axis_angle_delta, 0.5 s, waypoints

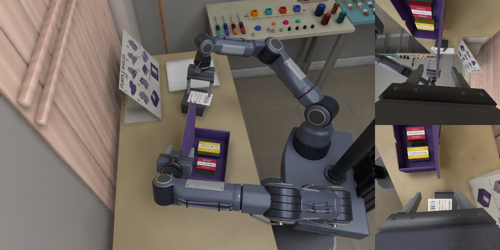R 586 -219 1014, 6 29 -95, 100 0 7, 84. L 596 120 1084, 0 -86 -50, 100 0 -1, 70. Base. Camera 444 579 1928, 14 -55 -82, -98 -18 -5

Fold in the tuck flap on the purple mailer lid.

right position: 0.0 0.0 0.0
left position: 0.0 -1.4 0.0; rotation: 0.12 -0.99 0.06 0.4; gripper: 0.0
base: 0.0 0.0 0.0
